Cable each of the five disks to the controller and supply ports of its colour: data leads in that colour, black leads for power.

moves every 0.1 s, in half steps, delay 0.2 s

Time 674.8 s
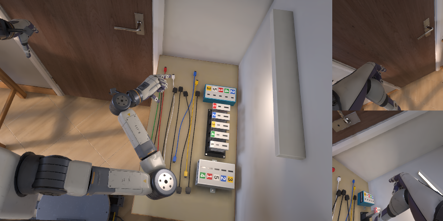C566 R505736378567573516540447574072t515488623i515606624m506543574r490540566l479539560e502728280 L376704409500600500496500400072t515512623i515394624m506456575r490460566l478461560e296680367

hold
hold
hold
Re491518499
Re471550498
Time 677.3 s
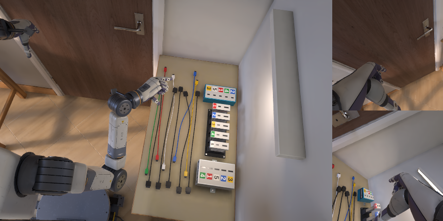C566 R508737375567573513543447573072t515488623i515606624m506543574r490540566l479539560e455769289 L379704409500600500494500400072t515512623i515394624m506456575r490460566l478461560e300680369

B500500436
B500500430
B500500428
B500500429
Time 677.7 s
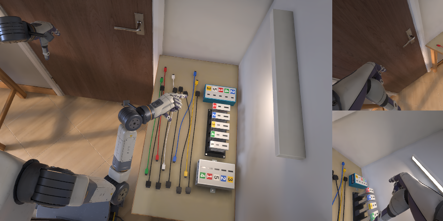C566 R525737350568573501555447565072t515488623i515606624m506543574r490540566l479539560e458769273 L403705406500600500477500403072t515512623i515394624m506456575r490460566l478461560e320680380

B500500434
B500500443
B500500454
B500500468
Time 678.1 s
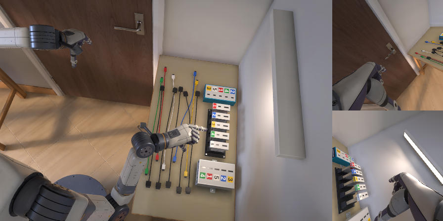C566 R539737317567573488567447552072t515488623i515606624m506543574r490540566l479539560e458769255 L432704396500600500458500409072t515512623i515394624m506456575r490460566l478461560e344680388

B500500483
hold
hold
hold
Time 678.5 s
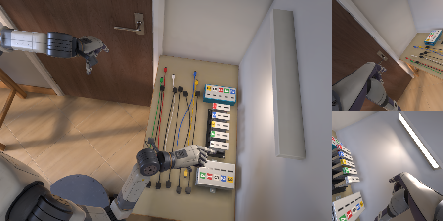C566 R543737302566573482571447547072t515488623i515606624m506543574r490540566l479539560e458769250 L442704390500600500450500413072t515512623i515394624m506456575r490460566l478461560e352680389

hold
hold
R500502500 L500502500
R500512500e500512500 L500512500e500512500
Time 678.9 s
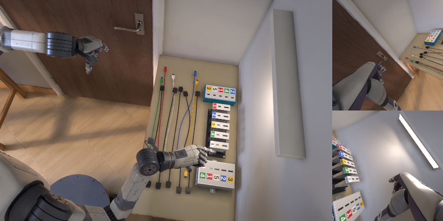C566 R542737303566573482571447547072t515488623i515606624m506543574r490540566l479539560e458769250 L442704391500600500451500413072t515512623i515394624m506456575r490460566l478461560e352680389

R500528500e500528500 L500528500e500528500
R500544500e499542498 L500544500e500542500
R500546500e499546498 L501546502e500546500
R500542500e503544501 L501540502e500542500
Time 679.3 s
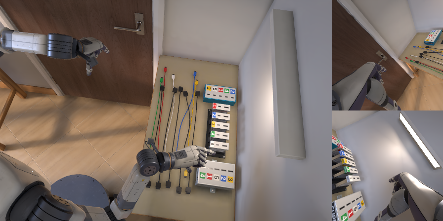C566 R542741303566573482571447547072t515488623i515606624m506543574r490540566l479539560e457774250 L442708390500600500450500413072t515512623i515394624m506456575r490460566l478461560e352685389

R500526500e503530503 L500524500e502528499
R500508500
hold
hold
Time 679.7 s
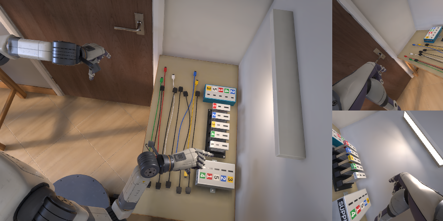C566 R542748303566573482571447547072t515488623i515606624m506543574r490540566l479539560e458780250 L442715391500600500451500413072t515512623i515394624m506456575r490460566l478461560e352691389

hold
hold
R489506494497502497500t500505501i500495501 L509514507506504493500t500495501i500505501
R475512484495504491500t500512501i500489501 L520528514513510484500t500488501i500511501
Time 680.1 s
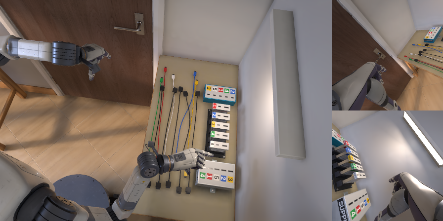C566 R542747303566573482571447547072t515488623i515606624m506543574r490540566l479539560e458780250 L442715390500600500450500413072t515512623i515394624m506456575r490460566l478461560e352691389

R458520475490508487500t500513501i500486501 L530544521519516478500t500487501i500514501
R450524470487510484500t500511498i500486494 L535550525525520471500t500487500i500514500
R441530465486512482500t500510492i500487486e433510444 L539558523530524467500t500488500i500513500
R438534462486514482500t500513484i500488483e446500427 L541558518536528465500t500487500i500513500
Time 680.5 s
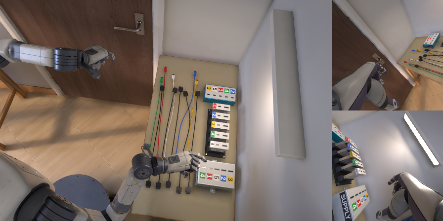C566 R535751298570566475569445547050t515502624i516589624m506543574r490540566l479539560e449782244 L448723395515598511444518419050t515498624i515410625m506456575r490460566l478461560e348698391

R433536460485514484500t501511485i501491489e453494424 L538554504540530465500t500487500i500513500
R431536460486516486500t500506491i500497495e464490428 L536546493543532466500t500489500i500512500
R432538464489518489500t500504496i500498499e457492446 L530540478544534470500t500491500i500510500
R431540467491520493500t500502499e463490459 L524538469544536474500t500491500i500504500
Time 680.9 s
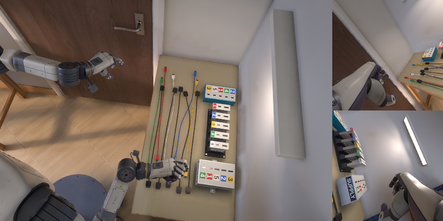C566 R522757290574555462567441546029t516516608i516576608m506543574r490540566l479539560e438782230 L457733397541586530437550441027t515483624i516426625m506456575r490460566l478461560e341711391

R433542470496520500500t500503501i501495499m500500499r500500499l500500499e468494474 L520536458545536478500t499500500
R434542474500522504500t500502499i500499500m500500501e481496484 L515538451548534481500t500495499i500508499m500500499r500500499l500500499
R440542483506524515500m500500501e497502503 L512540444549534483500t500497500i499502500m500500499
R450540492511524522500e509506518 L511544440551534487500t501489498i501508498m500500499r500500499
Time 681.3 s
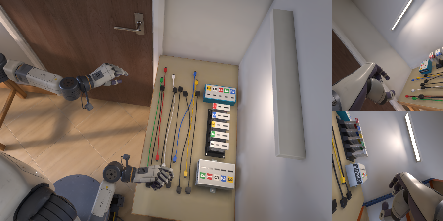C566 R508765284570552450571441538024t516519608i517573607m506543574r490540566l478539559e432780223 L462739389562567541437574476018t515477624i516432625m506457574r490460566l478461560e336724389

R461534500517522528500r500500501e500512539 L508550439552532490500t500499500i500498500m500500501r500500501
R472526506521520531500l501500501e482518552 L506556438553530492500m500500501r500500501
R481520512524518534500e475518561 L503560437554528494500i499496501
R486518514523516532500 L502564439554524496500
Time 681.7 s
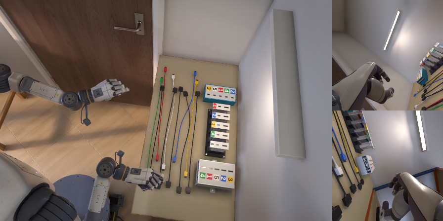C566 R499772283552568448585451521025t516519606i516574607m506543575r490540566l479539559e431782229 L464749377576546546442579518012t515472624i516434625m506457574r490460566l478461559e333738384

R489520515523514532500 L503568441554522496500e502546471
R491522514523514532500 L502572445556520495500e510530481
R490524513523514532500 L504574449557518493500e521518488
R490528513523514532500 L505572453558516488500e531508492
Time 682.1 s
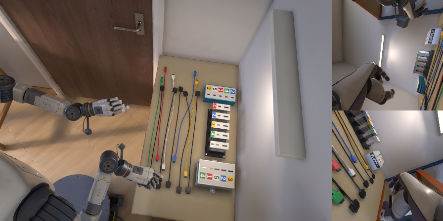C566 R495777286530585456595469505025t516519606i516574607m506543575r490540567l479539560e427784241 L464762365585526547449567554014t515474624i515433625m506457574r490460566l478461559e333747378

R490532513522514530500 L503568454554516485500
R490538513522512528500e495502526 L502564454551518482500
R491544510519510522500e505502502 L499556460545518483500
R494546507515508518500e503500492 L499544464537518486500
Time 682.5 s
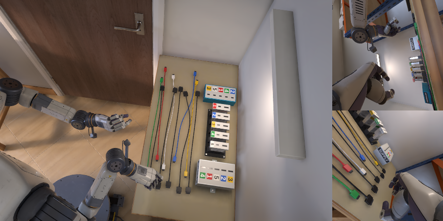C566 R492784289507595469599490492025t516519606i516574607m506543575r490540567l479539560e424785249 L465775356591500542463546581014t515474624i515433625m506457574r490460566l478461559e341749376

R497540503509506512500e498498488 L500532472526514490500
R498530501e501498485 L498522479519510493500
R500518500501502502500e504498488 L498514490
L500504496504502499500
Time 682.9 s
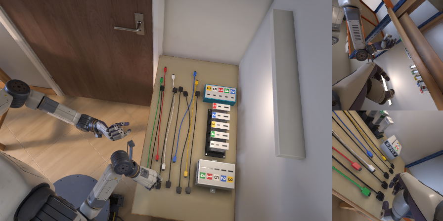C566 R491792290497597476599500487025t516519606i516574607m506543575r490540567l479539560e424785247 L465782349594484531475530592014t515474624i515433625m506457574r490460566l478461559e347750375

hold
hold
hold
R500512500500498500500
R501526497
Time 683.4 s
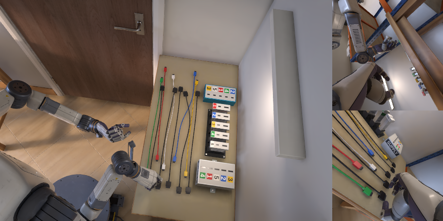C566 R491793290497597476599500487025t516519606i516574607m506543575r490540567l479539560e424785246 L465782349594483530476529593014t515474624i515433625m506457574r490460566l478461559e347750375

R501538497500498500500
R501540497
R501534497
R502524499t501504500i501495500
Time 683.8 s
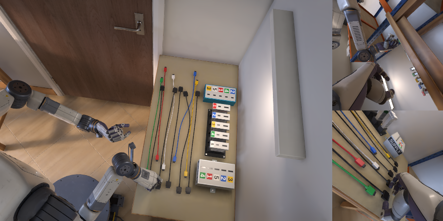C566 R491800290497597476599500488025t516519606i516574607m506543575r490540567l479539560e422785244 L465782349594483530476529593014t515474624i515433625m506457574r490460566l478461559e347750375

R500522500
Ri500497502
Ri500497502
Rt500503500
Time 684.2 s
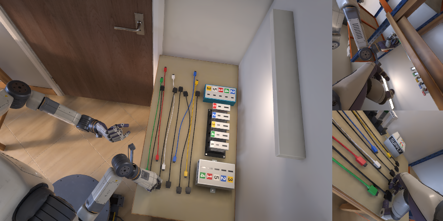C566 R492801290500597476599497488018t517523606i517569605m506543575r490540567l479539560e421784243 L465782349594483530476529593014t515474624i515433625m506457574r490460566l478461559e347750374

Rt500503500i500498502 L503502501
Rt501504500i500498503
Rt501504500
Ri500498502
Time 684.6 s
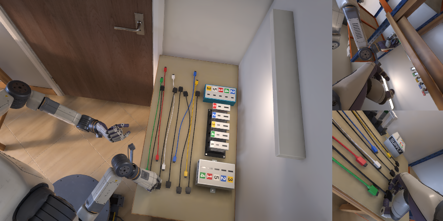C566 R492801290500597476599497488014t517526606i518567605m506543575r490540567l479539560e421784242 L465782349594483530476529593014t515474624i515433625m506457574r490460566l478461559e347750374

Rt500503500i500497502
Rt500503500
Rt500498500
Rt500504498i500497499m500500498r500500498l500500499
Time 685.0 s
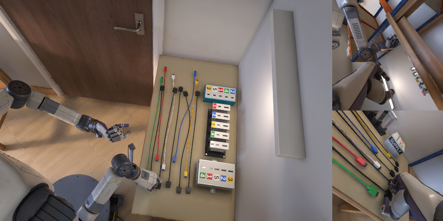C566 R492800290500597477599497488010t518529607i518566607m506543575r490540567l479539560e421784242 L465782349594483530476529593014t515474624i515433625m506457574r490460566l478461559e347750374

Rt501510495i502491496m500500497r500500497l500500497
R497516499t502516493i503486494m500500497
R496500500500498506500m500500497r500500497l501500497 L500498494499502498500
R500480504502498506500t501515493m500500497r500500497l501501497 L497494486500506494500
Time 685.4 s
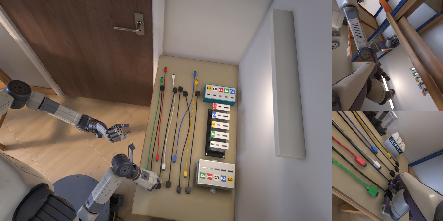C566 R492800290500597476599497488009t518530606i518566605m506543572r490540564l479539558e421784242 L465782349594483530476529593014t515474624i515433625m506457574r490460566l478461559e347750375

R505456518510496503500t501516492i502485493m500500497r500500497 L493490477498508490500
R510438531519492499500t501515493i501486494m500500497r500500497l500500498e525504527 L491486471498510488500
R513444544528488495500t501510495i501490496m500500497r500500497l500500498e519502521 L489484466498512488500
R516462552534486493500t500507496i501493497m500500497l500500498e523500499 L490484463499514486500
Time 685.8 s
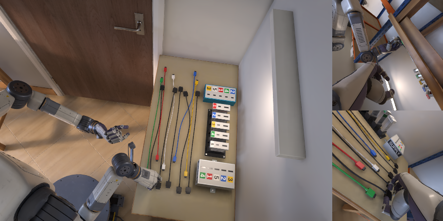C566 R493793293500599483600499491009t518530607i518565607m506543568r490540561l479540555e423785246 L463780345594478525482531593014t515474624i515433625m506457574r490460566l478461559e348750374

R519478555538486492500m500500497r500501497l500501498e532498472 L493482460499514486500
R520492557539486491500t501508496i501492497m500500497l500501498e541494450 L495486459497514486500
R517502556539486491500t501510495i502491496m500501498e543490438 L499486458496512489500
R518506557539484491500t501512494i502489495r500501499l500501499e543486434 L505488457497510493500
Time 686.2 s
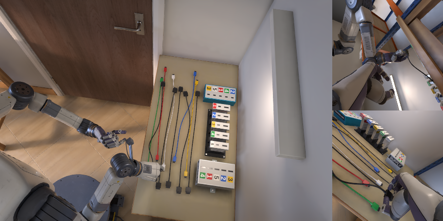C566 R497788305506600508600494500009t518530607i518565607m506544564r490540557l479541552e430785242 L462776337594469517494534594014t515474624i515433625m506457574r490460566l478461559e350751373

R516510558540484493500t501514494i502488494m500501499e537486441 L517494466496502500500
R516510558541486495500t501515493i502486493r499502499e517490461 L529504480497496508500
R514508559542488499500t502517492i503485492e510494477 L534512493497490514500
R514502559543490505500t502517491e510494487 L534514504498488518500
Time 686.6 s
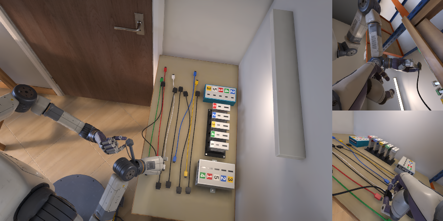C566 R501789318509593535599488508010t518530607i518565607m506545563r490542556l478542551e437782232 L465775330594469515497537593014t515474624i515433625m506457574r490460566l478461559e354753370

R512496558541492512500t502518491i502484492e513498501 L536516510498488518500
R509490557538494520500i500484491r500501500e513502516 L539514511498488518500
R503484552534496526500e516504524 L541514512499488515500
R500478545529498531500t502516492i502485492e528500521 L542510514499490513500
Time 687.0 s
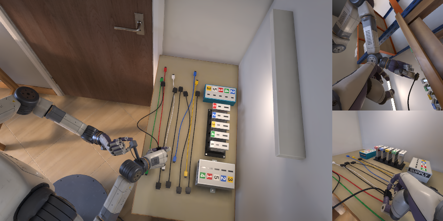C566 R502788331500580559599492511009t518530607i519565608m506545563r490543556l478542551e439782232 L472779331595480523485536592014t515474624i515433625m506457574r490460566l478461559e356754369

R496474538525498537500t501511494i502489495r500501499e532498522 L544508515498492511500
R493474533520500540500t500508496i501492497e528500528 L546506514500492511500
R491472527515500539500 L546502514498494507500
R489472521512500536500 L542502514500496504500
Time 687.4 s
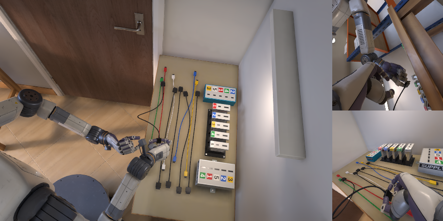C566 R501782339482566573598514512009t518530607i518565607m506545563r490544556l478542551e445782237 L481780334595488530476535590014t515474624i515433625m506457574r490460566l478461559e361754366

R489478515507500529500 L533498513
R493484509504500522500 L523498508
R495492504502500512500 L512500504
hold
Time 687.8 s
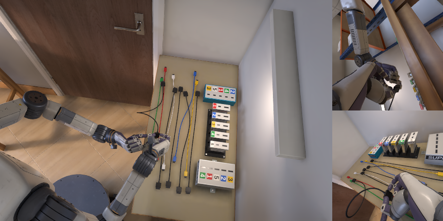C566 R499778343469556577593534513009t518530607i517565608m506545563r490544555l478542551e448782242 L488780336594490531474535590014t515474624i515433625m506457574r490460566l478461559e366753364

L500500500
hold
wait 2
L502500499494498500500t500497500i500502500
L506500500487496501500t500496500i500504500
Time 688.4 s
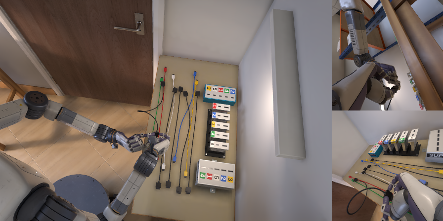C566 R499777343468555577593535513009t518530607i517565608m506545563r490544555l478542551e448782243 L489780337594490531474535590014t515474624i515433625m506457574r490460566l478461559e367752364

L509498501483494500500
L511496502478494500500t500496500i500504500
L513496501477492501500t500499500i500502500
L516498502477492501500t501490497i502511497m500500498r500500498l501499499e502524473
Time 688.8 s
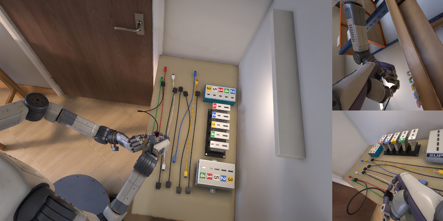C566 R499777343468555577593535513009t518530607i517565608m506545563r490544555l478542551e448782243 L490780337593494535471545585008t515470624i515436625m506457574r490460566l478461559e367754361

Ri502492496 L517498504478492500500t500497499i500504499m500500499r500500499l501500500e500528468
L519498505480494499500t501487496i502513496m500500498r500500498l500500499e504526466
L520498507487494499500t500501501i500499501m500500501r500500501l500500501e509518473
L518500508491496499500t501490497i502509496m500500498r500500498l500500499e510510481
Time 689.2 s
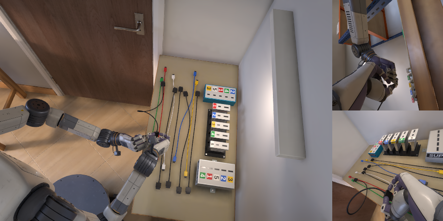C566 R499777343468555577593535513009t518530607i518565608m506545563r490544555l478542551e448782243 L494780338592500540467557575000t516463622i517445623m506457573r490460565l479461559e368759355

R500500500i501491495 Lt499508503i498491503m500500501r500500501l500500501e506504489
Rt500510496i501489494 L506498504t499509503i498490503m500500501
Rt500511495i502487493 Lt498510503i497488503
Rt500513493i503486492 Lt500497501i500501501
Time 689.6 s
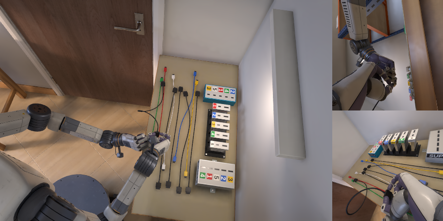C566 R499777343468555577593535513009t519531607i518565607m506545563r490544555l478542551e448782243 L496780339591502542466560572001t515465624i516441625m506457573r490460565l479461559e369761353

Rt500515492i503484491 Lt500493500i500505500
Rt500517491i502483490 Lt500491499i501507499
Lt500493499i501507499
Lt500495500i501506500
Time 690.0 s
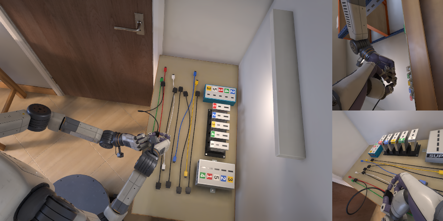C566 R499777343468555577592536513009t519531608i517565607m506545563r490544555l478542551e448782243 L496780339591501542466560572000t515462625i516442626m506456574r490460566l478461560e369761353

Lt500499500i500502500
Lt502489495i502510495m500500499r500500499l500500499
Lt503477489i504520489m500500497r500500497l501500497
Lt504469484i506528484
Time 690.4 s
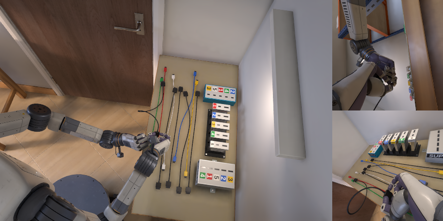C566 R499777343468555577593536513009t519531608i518565607m506545563r490544555l478542551e448782243 L496780339591501542466560572000t515461625i516445626m506456574r490460566l478461559e369761353

Lt503471485i505526486m500500497r500500497l501499497
Lm500500497r500500497l501500498
Lt503475487m500500497l500500498
Lm500500497r500500497l500500498
